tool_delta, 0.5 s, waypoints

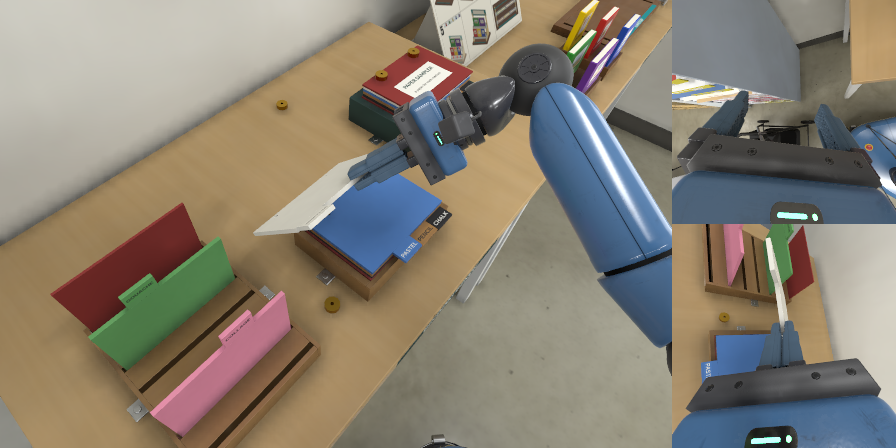R 39 404 375, -82 55 -13, -54 -69 48, 5. L -178 370 -220, -64 76 10, 69 51 51, 94. Base. Camera 611, 1 81 59, 100 -2 0

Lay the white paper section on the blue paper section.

R436426466449499458495 B500500500
